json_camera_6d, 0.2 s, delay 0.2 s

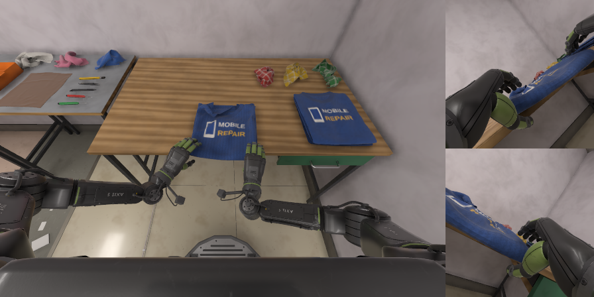R 108 27 700, 12 -34 93, 8 -93 -35, 70, tips 14 4 124, 21 89 125, 4 89 125, -13 90 121, -28 92 108. L -112 18 695, 43 -24 87, -31 87 39, 70, tips 15 -4 124, 21 -89 125, 4 -89 125, -13 -90 121, -28 -91 108. Base. Head 0 55. Camera 1383, 0 -57 -82
{"right": {"position": [0.108, 0.027, 0.700], "rotation": [-0.989, -0.118, 0.086, 0.081, -0.933, -0.351], "gripper": 0.070, "thumb": [0.014, 0.004, 0.124], "index": [0.021, 0.089, 0.125], "middle": [0.004, 0.089, 0.125], "ring": [-0.013, 0.090, 0.121], "little": [-0.028, 0.092, 0.108]}, "left": {"position": [-0.112, 0.018, 0.695], "rotation": [0.848, 0.440, -0.296, -0.314, 0.866, 0.388], "gripper": 0.070, "thumb": [0.015, -0.004, 0.124], "index": [0.021, -0.089, 0.125], "middle": [0.004, -0.089, 0.125], "ring": [-0.013, -0.090, 0.121], "little": [-0.028, -0.091, 0.108]}, "base": [0.000, 0.000, 0.000], "head": [0.000, 0.959]}

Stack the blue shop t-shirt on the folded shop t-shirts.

{"right": {"position": [0.109, 0.023, 0.703], "rotation": [-0.989, -0.118, 0.086, 0.081, -0.933, -0.351], "gripper": 0.070, "thumb": [0.015, 0.004, 0.124], "index": [0.021, 0.089, 0.125], "middle": [0.004, 0.089, 0.125], "ring": [-0.013, 0.090, 0.121], "little": [-0.028, 0.092, 0.109]}, "left": {"position": [-0.109, 0.013, 0.699], "rotation": [0.848, 0.440, -0.296, -0.314, 0.866, 0.388], "gripper": 0.070, "thumb": [0.015, -0.004, 0.124], "index": [0.021, -0.089, 0.125], "middle": [0.004, -0.090, 0.125], "ring": [-0.013, -0.090, 0.121], "little": [-0.028, -0.091, 0.108]}, "base": [0.000, 0.000, 0.000], "head": [0.000, 0.959]}
